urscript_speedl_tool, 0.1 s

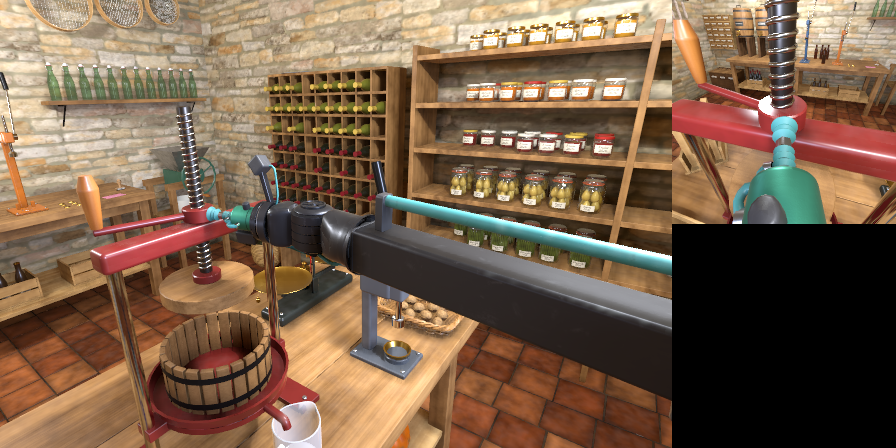R -217 183 622, -93 -2 37, 36 -24 90, 0. Camera 1403, -1 32 95, 100 2 0

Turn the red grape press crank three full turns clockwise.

speedl(in_tool([0.007, -0.025, 0.001, -0.65, -0.16, -0.02]), a=5)
rq_move(255)
